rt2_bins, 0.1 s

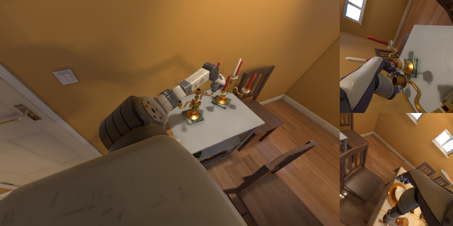R 487 -364 1316, 1 1 -100, 100 4 2, 96, tips 15 -12 123, 21 106 124, 4 106 125, -13 107 122, -28 104 102. L 650 575 1052, 12 38 -92, -95 31 0, 20, tips 14 -28 124, 23 -64 126, 5 -63 125, -10 -43 56, -22 -42 51. Base. Head 66 50. Camera 81 71 1601, 26 59 -77, 92 -40 0

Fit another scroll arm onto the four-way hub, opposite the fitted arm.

0 128 128 128 128 128 128 0 128 128 128 128 128 128 128 128 128 128 128 128 128 128 128 128 128 125 126 128 128 240 128 128 128 128 128 128 128 128 128 128 128 128 128 128 128 128 128 128 128 128
